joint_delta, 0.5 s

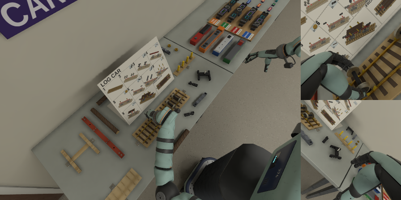R joints -45 81 67 128 110 -81 45, 337 -449 1057, 0 0 -100, 100 0 0, 81, tips 13 -10 103, 18 89 104, 3 90 105. L joints 61 25 -38 89 64 -110 86, 587 70 915, -6 0 -100, -100 1 6, 48, tips 13 -8 104, 20 -69 105, 5 -69 105. Torso joints 235. Base. Camera 361 311 1711, 35 -35 -87, -76 -65 -4

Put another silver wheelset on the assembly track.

L484496487489469536486485t501484498i499510499m500508498 B500500500
